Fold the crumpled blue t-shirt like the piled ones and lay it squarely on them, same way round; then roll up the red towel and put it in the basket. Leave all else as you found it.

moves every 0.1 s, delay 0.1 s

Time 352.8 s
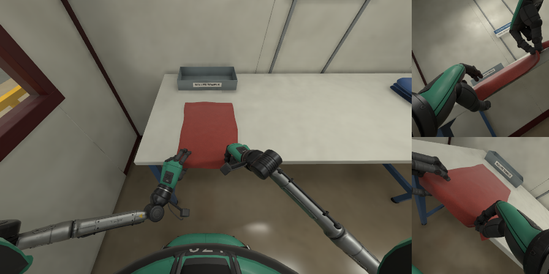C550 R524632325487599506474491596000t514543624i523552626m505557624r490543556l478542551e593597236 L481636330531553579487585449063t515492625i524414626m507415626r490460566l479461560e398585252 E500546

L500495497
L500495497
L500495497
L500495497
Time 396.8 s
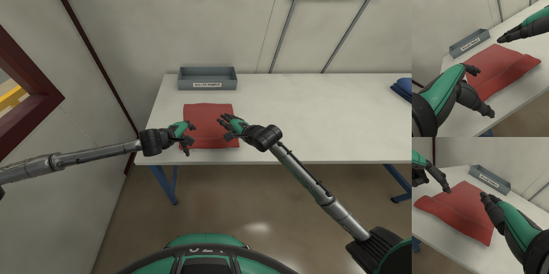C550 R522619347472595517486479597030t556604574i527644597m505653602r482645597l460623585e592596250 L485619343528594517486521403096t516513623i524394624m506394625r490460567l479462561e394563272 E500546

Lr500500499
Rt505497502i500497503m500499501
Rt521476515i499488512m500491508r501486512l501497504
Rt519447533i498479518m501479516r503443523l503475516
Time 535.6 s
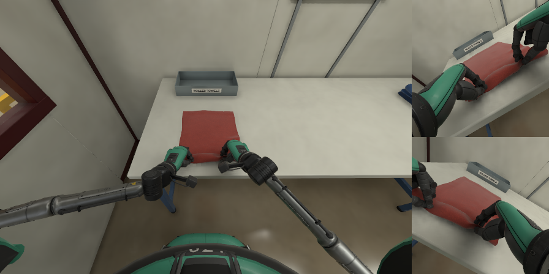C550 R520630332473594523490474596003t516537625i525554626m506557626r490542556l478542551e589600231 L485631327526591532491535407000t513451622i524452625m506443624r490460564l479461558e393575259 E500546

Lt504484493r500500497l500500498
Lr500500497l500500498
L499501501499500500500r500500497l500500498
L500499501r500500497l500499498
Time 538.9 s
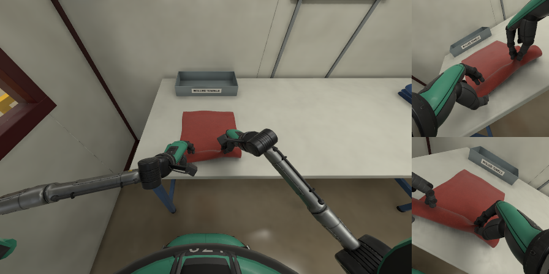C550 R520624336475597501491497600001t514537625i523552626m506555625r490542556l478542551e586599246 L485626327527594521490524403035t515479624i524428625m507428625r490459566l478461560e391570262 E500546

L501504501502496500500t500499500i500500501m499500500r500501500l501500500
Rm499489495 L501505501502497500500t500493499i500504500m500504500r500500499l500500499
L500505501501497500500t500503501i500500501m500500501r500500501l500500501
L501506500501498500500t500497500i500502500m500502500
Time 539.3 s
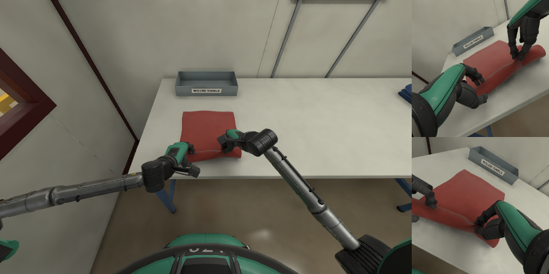C550 R520624336475597501491497600001t514538625i523553626m506555625r490542556l478542551e586599246 L486627327525594524494527404028t515473624i524430625m506430625r490460565l479461559e393573262 E500546

L501508500501499500500t500504501i500499500m500499500
L500509500
L499506500
L500502499
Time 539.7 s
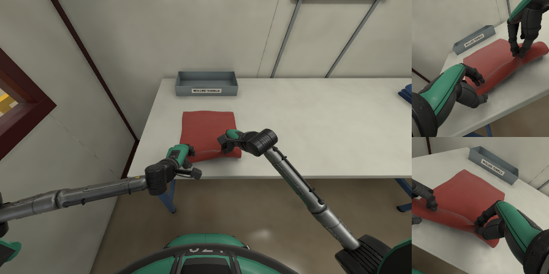C550 R520624336475597501491497600001t514537625i523553626m506555625r490542556l478542551e586599246 L486630327525593526496527404028t515474624i523431625m506431625r490460566l479461560e394575261 E500546

hold
Lm500500501
L500500500t500497500i500502500m500502501
L500500502500499500500t500495500i500504500m500504500
L500500504t500495500i500504500m500506500
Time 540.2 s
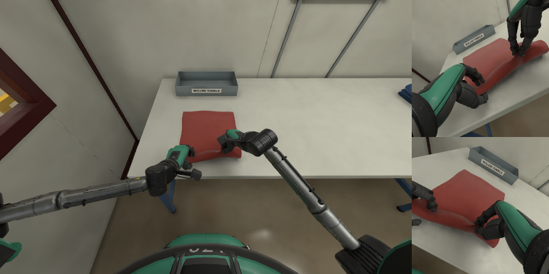C550 R520624336475597501491497600001t514537625i523553626m506555625r490542556l478542551e586599246 L486631327525593526496528404029t515475624i523431625m506431626r490460566l479461560e394575261 E500546

L500499504499500500500t500495500i500505500m500506500
L500499504498500500500i500505500
L499499503498500500500t500493498i500504499m500504498r500500499l500500499
L500499502498500500500t501484495i499507498m500508497r500500497l500500497
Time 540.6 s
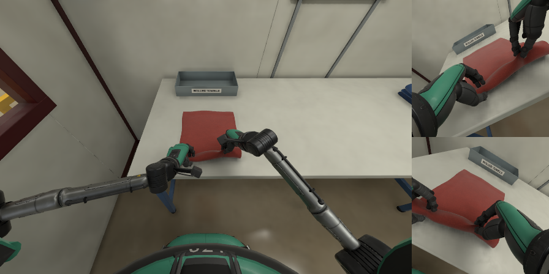C550 R520624336475597501491497600001t514537625i523553626m506555625r490542556l478542551e586599246 L486631329525594525497526404017t515469625i524437625m506437626r490460566l479461560e395575262 E500546

L500499502t501482494i499508498m500509497l501500497
L500499501499500500500t501487496i499506499m499507498r500500497
Lt500491497i500504499m499504499r500500497l501499498
Lt500494498i500502499l500500498
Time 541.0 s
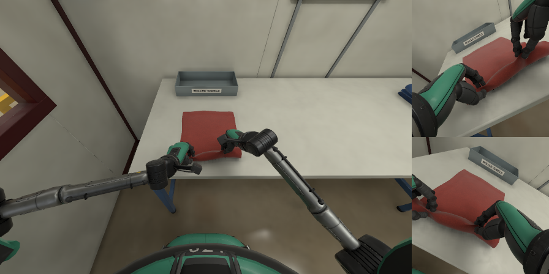C550 R520624336475597501491497600001t514537625i523553626m506555625r490542556l478542551e586599246 L486630330525594523497524403006t516463623i523441625m506441624r490460563l479461557e395574263 E500546

Lt500496499i500501500m500502500r500500497l500500498
Lt499498500i499500500r500500497l500500498
Lt499497499i500501500r500499498
L500500501t500489497i499505499m500506498l500499499
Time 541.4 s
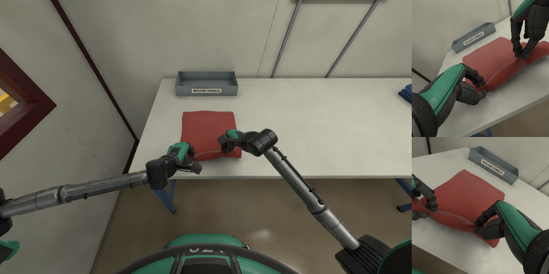C550 R520624336475597501491497600001t514537625i523553626m506555625r490542556l478542551e586599246 L486630329525594523497524403008t516464624i523441625m506440625r490460560l479460554e395574263 E500546

Lt501481493i499509497m500509496r499498499
L500500501t501479492i499509497m500510496l500499499
L500500502i499509497r500499498l500499498
Lm499510496r500499498
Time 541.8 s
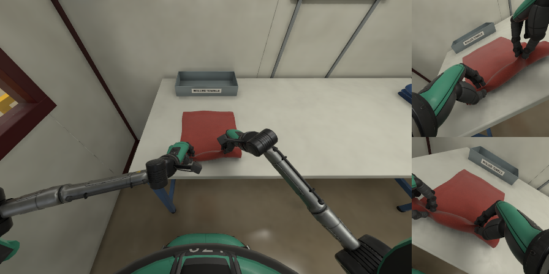C550 R520624336475597501491497600001t514537625i523553626m506555625r490542556l478542551e586599246 L486630330525594522497524403005t516462624i523442625m506442624r490458558l479459553e395574263 E500546

L500500501t501480492
R500500500 L500500501i498509497m499510496
hold
hold
Lt501479491i499510496m500511495
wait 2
R500500501499500500500 L500499502498500500500
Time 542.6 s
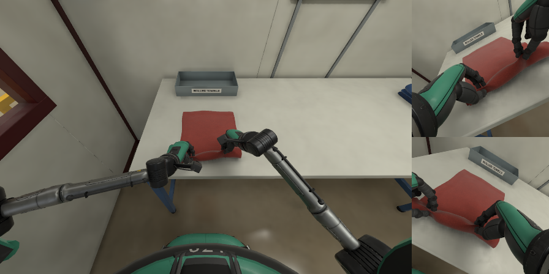C550 R520624336475597501491497600001t514537625i523553626m506555625r490542556l478542551e586599247 L486630330525594522497524403004t517462624i524443625m506443625r490457556l478458551e395574263 E500546

R500500502497501500500 L500497504494500500500
R500500504496501500500 L500494506491501501500
R500500505494502501500 L500493508489501501500
R500500506492502501500 L500493509486501500500e503487518
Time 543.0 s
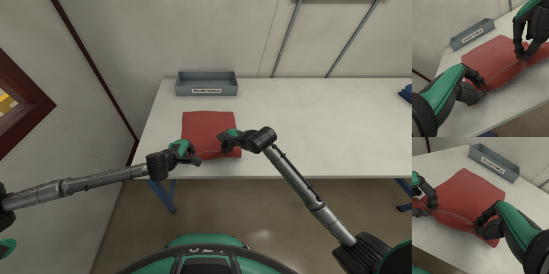C550 R520625337475597497492500600001t514537625i523552626m506555625r490542556l478542551e585599248 L486629332525596515496516401004t517462624i524443625m507443625r490457556l478458551e395573266 E500546

R500500507490501500500 L500494510484501500500
R501501508489501500500 L500495511484500500500
R500501508489501500500 L500495511484500499500t501478491m499510496
R500502508488502500500 L500497510484500499500
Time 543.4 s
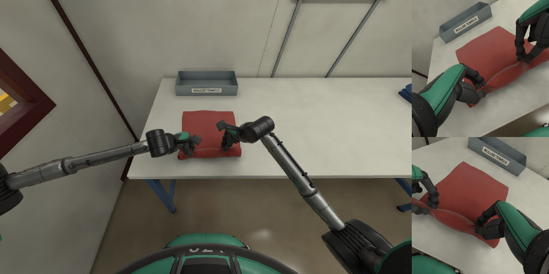C550 R520625339474595484494514599001t514537625i522552626m506555625r490542556l478542551e582598255 L486627335524597494496495400004t516463624i524444624m506443624r490457556l478458551e398568273 E500546

R500502508487502501500 L500499510484499500500
R500503508487501501500 L500501510484499500500
R500504508487501501500 L500503510484499500500
R501505509486501500500 L500504510484499500500
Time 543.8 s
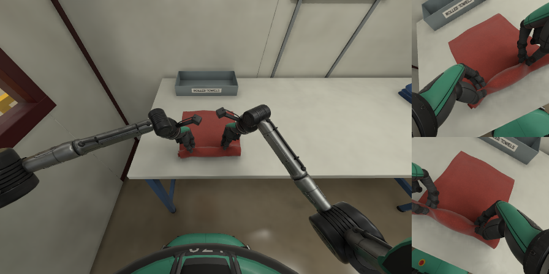C550 R520626342473590467496533594001t514537625i522552626m506555625r490542556l478542551e577596264 L486626338525592471496471404004t516463624i524444624m506444624r490457556l478458551e403566279 E500546

R500505508486501500500 L500505509485499500500
R499505507488500500500 L500505508486499500500
R500505506489500500500 L500506506488500500500
R500504504492500499500 L500505505491500501500i498508497
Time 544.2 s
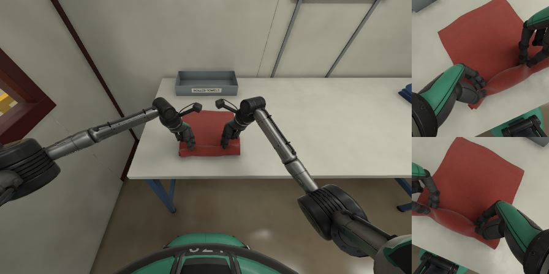C550 R520628345472582450496551586001t513537625i522552626m506554625r490542556l478542551e572592273 L486628341526583451497450414003t516463624i524445624m506444624r490457556l478458551e410566285 E500546

R500503502495500499500 L500503504494500501500
R500501501497500500500
R500500500499500500500
L500501500500500500500
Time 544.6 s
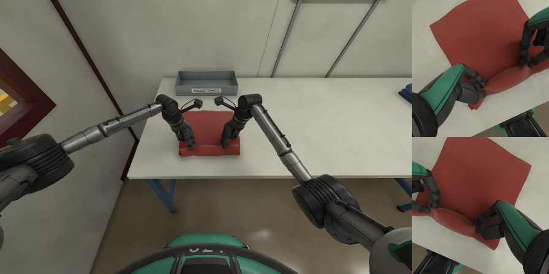C550 R520629346473577443497559581001t513537625i522551626m506554625r490542556l478542551e569590277 L486629343526578443497441419003t516463624i524445624m506445624r490457556l478458551e415566288 E500546

hold
hold
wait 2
R500501501
hold
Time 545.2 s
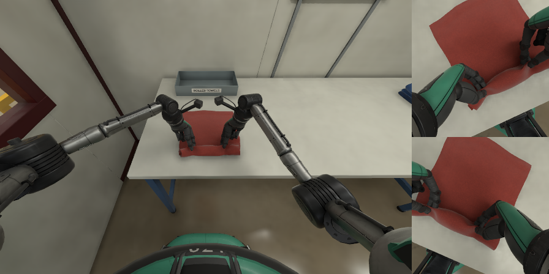C550 R520629346473577443497559581001t513537625i522551626m506554625r490542556l478542551e569590277 L486630343526578443497441419003t516463624i524445624m506445624r490457556l478458551e415567288 E500546

R500500501
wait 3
Rt504523491i499489496m499492496 L500499500t502479492i498506498m500507497
R500499501t503510495i501499498m500500498r500499502l501499503 L500499501t500491496i499499500m500500499r500500503l500500502
R500498501t502496499i501513501m500509500r500498505l501498507 L500498501t499504500i500492501m500492501r500503505l501503505
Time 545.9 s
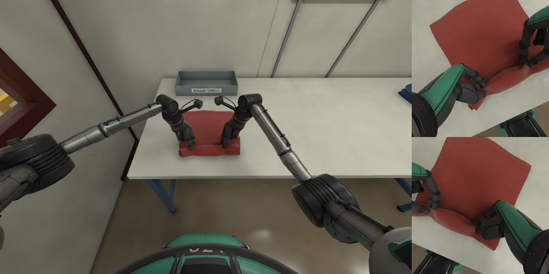C550 R520629346473577443497559581001t514537625i523551626m506554625r490542556l478542551e569589277 L486630343525578443497442419003t516464624i523445624m506445624r490457556l478458551e415566288 E500546

R500498501t501490500i500515501m500512501r500498509l500498505 L500498501t499509500i501490501m500489501r500502505l500502505
R500497501501500500500t501488500i499513499m500511501 L500497501501500500500t499510500i501490501m500490501
R500496501503500500500t500492500i499505498m500505500l500500502 L500497501503500499500m500495500r500500502l500500502
R500495500505500500500t500498500i500501499m500501500r500500502 L500495500505500499500t500502500i500498500m500499500r500500502e492496498
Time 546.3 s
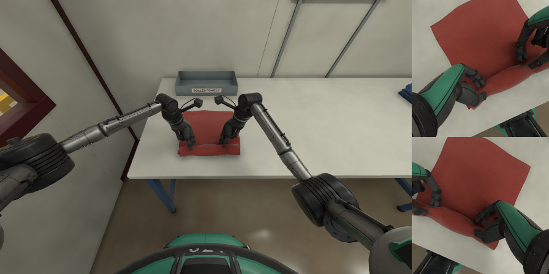C550 R520628347473578443497558581021t515529624i524565626m506566625r490540564l478539557e569589277 L486629343525578443497442419021t515471624i524435625m506435625r490459562l478461556e415566288 E500546

R500494500506500500500m500499500 L500494500506500499500i500501500r500500502l501500502
R500493500508499500500l501500501 L500493501507500499500r500500502
R500493501508499500500 L500493501508500499500r500500502l500500502
R500493501508499500500 L499492500508500499500r500500502l500500501
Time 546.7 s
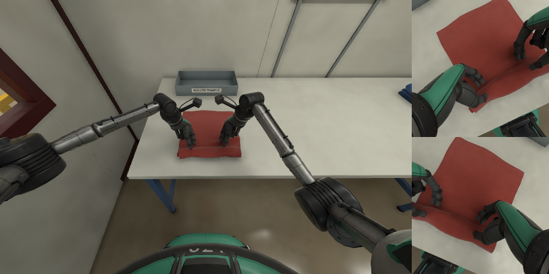C550 R520626347473583451496550586024t515527624i524566625m506566625r490540566l478540559e571591275 L486627344527583450496449414024t515473624i524434625m506434625r490459564l479461558e411565287 E500546

R500493500509500501500 L500493499508501499500
R500495498509500501500 L500495498509501499500
R501497496508499500500 L500497497509500500500
R501498495508499500500 L499498496508500500500
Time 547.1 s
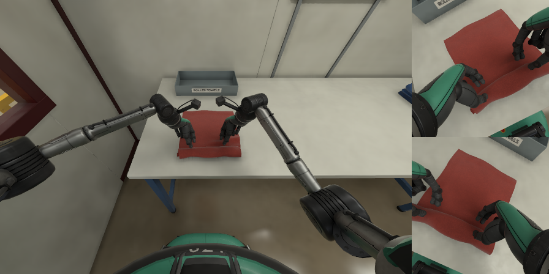C550 R520624348473588461495539592024t515527624i524566625m506566625r490540566l479539559e574593271 L486624344527588461495461408024t515473624i524434625m506434625r490459566l479461559e407564284 E500546

R500499495508500500500 L499499495508501500500
R500499495509500500500 L500499495509501500500
R500499494509499500500 L499499495509500500500
R501499494508499500500 L500498495508500499500
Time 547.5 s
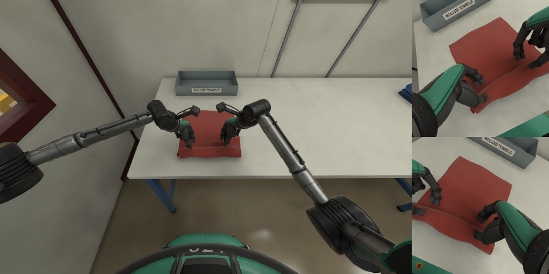C550 R520623346473592473495527596024t515527624i524566625m506566625r490540566l479539559e577595265 L485624343527592473495473404024t515473624i524434625m506434625r490459566l479461559e403565280 E500546

R501499495508500500500 L499499495508500499500
R500499495509500500500 L500499495508501500500
R500499495509499500500 L499499495509501500500
R500500494508499500500 L500499495509500500500
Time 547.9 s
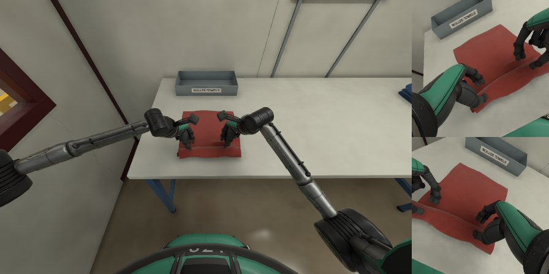C550 R521623344473595485494514599024t515527624i524566625m506566625r490540566l479539559e580597259 L485623341527595484494485401024t515473624i524434625m506434625r490459566l479461559e399565277 E500546

R500500494508500500500 L499500495508500500500e494499493
R501500495508500500500 L500499495508500500500
R501500495509500500500 L500500495509500500500
R500501495509500500500 L499501495509500500500
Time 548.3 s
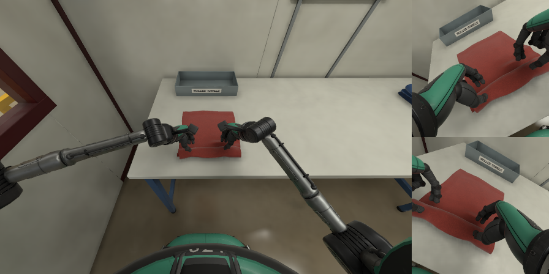C550 R521623343473596496493502600024t515527624i524566625m506566625r490540566l479539559e583599253 L485623340527596497494498400024t515473624i524434625m506434625r490459566l479461559e397566273 E500546

R500501494508499500500 L500500495508501500500
R500501495508499500500 L500501495508501500500
R500502495509500500500 L499502495509500500500
R501502495509500499500 L499502495509500501500
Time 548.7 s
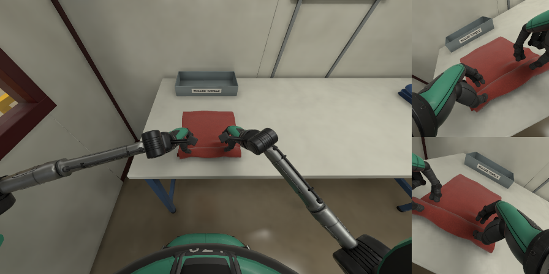C550 R521623341473596508493489599024t515527624i524566625m506566625r490540566l479539559e586600246 L485624338527596509493511401024t515473624i524434625m506434625r490459566l479461559e395568270 E500546

R500501494509500499500 L500501495508500501500
R500502495508500500500 L500501495508500500500
R500502495508500500500e505500485 L500502495509500500500
R501502495509500500500 L499502495509500500500
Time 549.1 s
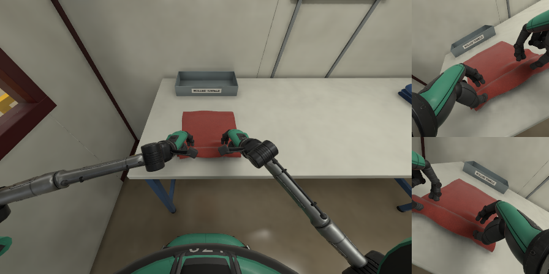C550 R521624339474594521493476597024t515527624i524566625m506566625r490540566l479539559e587600239 L485624337527594521493523403024t515473624i524434625m506434625r490459566l479461559e394570266 E500546

R500502495509500499500 L500502495508500500500
R500502495508500499500 L500501496508500501500
R500501495506500500500 L500501496507500501500
R501501497505500500500 L500501497505500500500
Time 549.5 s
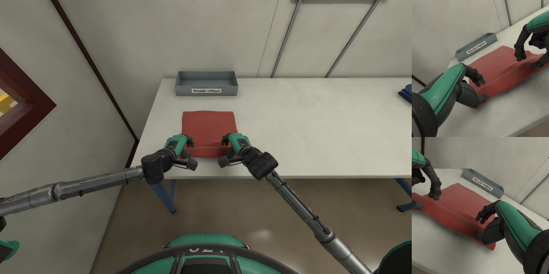C550 R521625338474591533492464593024t515527624i524566625m506566625r490540566l479540559e588600232 L485625335526591533493535407024t515473624i524434625m506434625r490459566l479461559e393573262 E500546

R500501498504500500500 L500501498503500500500
hold
hold
hold
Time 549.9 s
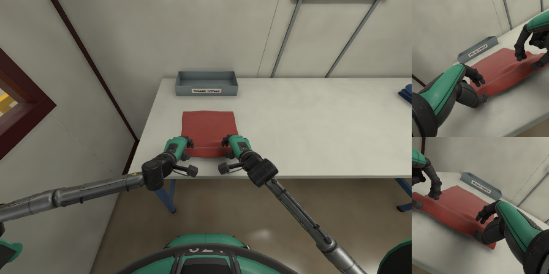C550 R521625337474589538492459591024t515527624i524566625m506566625r490540566l479540559e587601229 L485625334526589537493540409024t515473624i524434625m506434625r490459566l479461559e393574260 E500546

R500500499i500501500m500501500 L500500499501500500500t500501500i500499500m500499500
R500501498501500500500 L500501498
R501502496 L500502497502500500500e499499500
R501502494502500500500t500499500 L500502496502500500500
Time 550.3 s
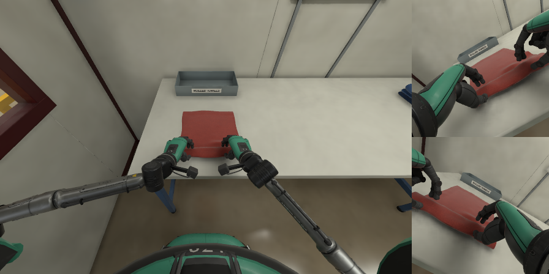C550 R521625336474589538492459591025t515527624i524567625m506567625r490540566l479539559e587601228 L485625334526589538493541409025t515474624i524433625m506433625r490459566l479461559e393574260 E500546

R500502494503499500500 L500502495503500500500
R499503494503499500500 L500503494503501500500
R500503494502500500500 L500504495503501499500
R500504494502500500500 L500504495503500499500
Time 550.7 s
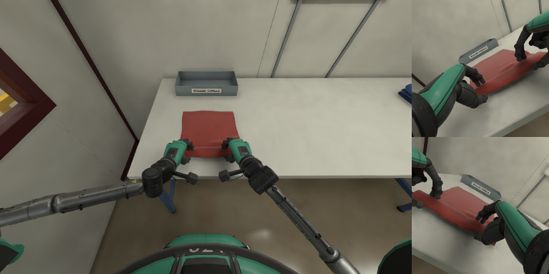C550 R521626334474587541492455589026t515526624i524567625m506567625r490540566l479539559e587600224 L485626332526587542492545411026t515474624i524433625m506433625r490459566l479461559e393575259 E500546

R500505496502500500500 L500505497
R501507498 L500507499
R500506500 L500507500
R500506502 L500506501
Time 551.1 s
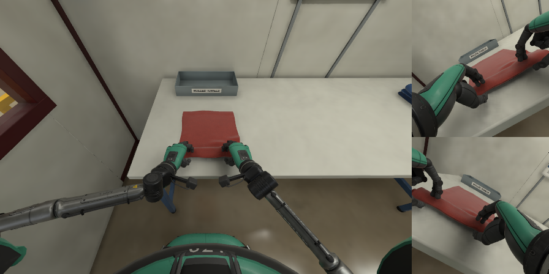C550 R521629332474586543492454588026t515526624i524567625m506567625r490540566l479539559e586600221 L484629331527586544493547412026t515474624i524433625m506433625r490459566l479461559e393576257 E500546

R500505501 L500505501
R500503501 L500503501
hold
hold
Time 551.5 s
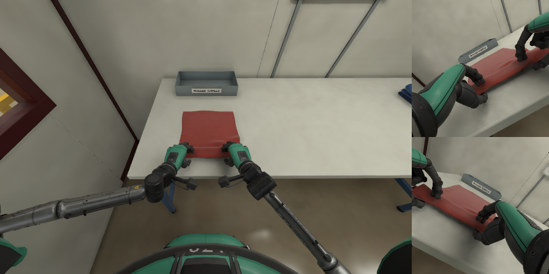C550 R521631333474586543492454588026t515526624i524567625m506567625r490540566l479539559e585601221 L485631331527586544493547412026t515474624i524433625m506433625r490459566l479461559e394577257 E500546

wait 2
R500501500t500505500i500495500m500495500 L500501500500500501500t500495500i500505500m500504500
R500501501501500501500 L500501501
Ri500495500m500495500 Li500505500m500504500
R500500501t500503499m500499499r500500499 L500499502m500501500
R500499502t500510497i499495498m500495498r500500498l500500499 Lt501491498i499505499m500504499r500500498l500500499
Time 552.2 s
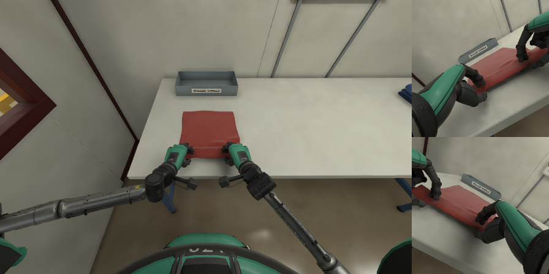C550 R521631333473586544492453588016t515531624i524562625m506563625r490540566l479539559e585601221 L485631332526586544492547412017t515469624i524438626m506437625r490459566l479461559e394577257 E500546

Rt500501500i500499500m500499500r500500499l500500501 L500500501t500499500i500501500m500500501r500501500l501500500
Rt500505499i499497499m500497499r500501499l500500499 L500500501t501495499i499504499m500503499r500500499l500500499
Rt501509497i499495499m500495498r500500497l500500497 Lt501491497i499506498m500505498r500500497l501500497
Ri499494498l501500497 Lt501492498i499505499
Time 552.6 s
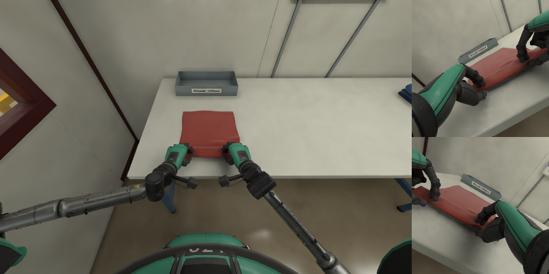C550 R521631334473586544492453588009t515536623i523560625m506560624r490540565l479539559e585601221 L485631332526586544492547412010t515465624i523441625m506438625r490460565l479461559e394577258 E500546

Rt500505498i500497499m500497499r500500497l501501498 Lt500498500i500501500m500502500r500500497
Rt500501500i500498500m500499500r500500497l501501498 Lt499503501m500499501r500500497l500500498
Rt500499501i500499500m500500501l500500498 Lt499503501l500500498
Rt500498501i500500501r500501497l500500498 Lt499503501r500499498l500499499
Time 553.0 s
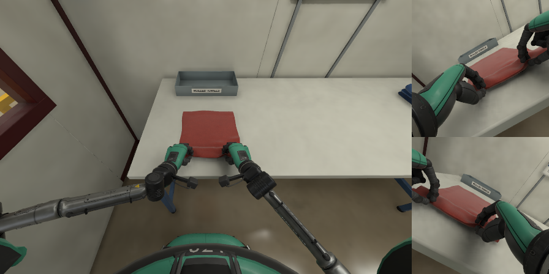C550 R521631334473586544492453588003t516540622i523557624m506558623r490540561l479540555e585601221 L485631332526586544492547412002t516460623i523445624m506442624r490460561l479461556e394577258 E500546

Rt499498501r500501499 Lt500503501i501499501r500499500
Rl500500501 Lm500499501r500499501l500500501
Rt500499501r500501502 Lr500500502l500500502
Rr500500502l500500502 Lt500504501i500495500m500498501r500501505l500501504
Rt500499501m500500501r500500502 Li500496500l500501504
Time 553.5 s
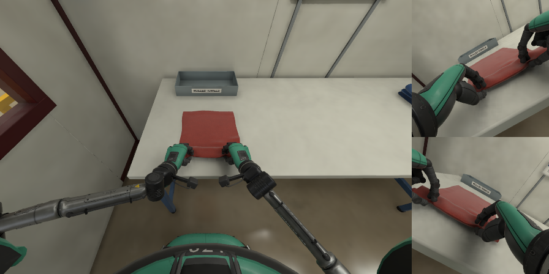C550 R521631334473586544492453588006t515536624i523557625m506558624r490541560l478540555e585601221 L485631332526586544492547412007t515464624i524444625m506441625r490459562l479460556e394577258 E500546

R500499501t500497500i500502500m500502501r500500502l501500502 L500499500t500508500i500491500m500493500
R499497501499500499500t500492500i501508500m500507501r500500502l501499503 L500497500499500500500t500510500i500489500m500489500r500500502
R499496500497500499500t500489500i501512500m500511500r500500502 L500495501498500500500m500491500
R500495500496501499500t500490500i500510500m500510500r500500502l500499502 L500494501497500500500t500505500
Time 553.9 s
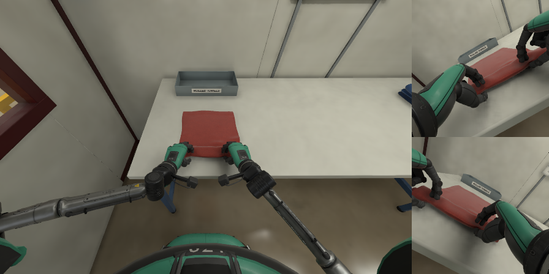C550 R521630334474586543492454588016t515531624i524562625m507562625r490541563l479540558e585601222 L485630332526587543492546412026t515474624i524432625m506432625r490460566l478461559e394577258 E500546

R500496501496501500500i500506500r500500502l500500502 L500495501497500500500
R500497502496500500500 L500497502496500500500
R500498502496499500500r500499501 L500498503496500500500
R500499502496500499500 L500498503496500500500
